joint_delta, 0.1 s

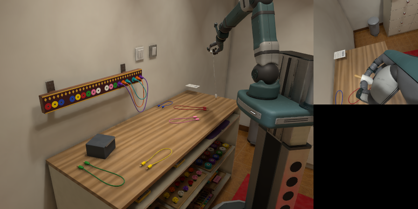R joints 88 15 104 27 96, 110 -599 1246, 61 -49 -62, -79 -30 -54, 3, tips 18 33 106, 18 58 108, 7 45 63. Torso joints 757. Base. Camera 710 968 1506, -13 -92 -37, -99 15 0

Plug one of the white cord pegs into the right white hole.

R432522448548554497t501510495i502489494m500500501 B500500500
